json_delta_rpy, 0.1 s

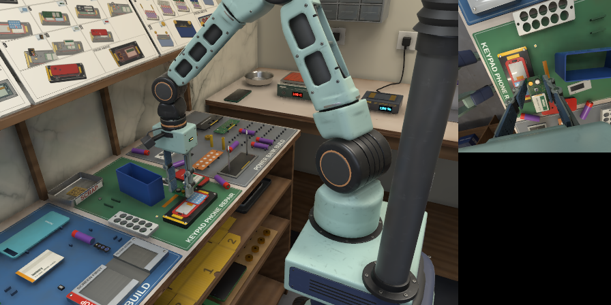R 468 -11 57, 1 0 -100, 100 0 1, 42. Base. Camera -89 671 623, 45 -76 -47, -87 -49 -4

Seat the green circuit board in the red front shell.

{"arm": {"position": {"x": -9.2, "y": 10.7, "z": -0.3}, "grip": 0.24}}
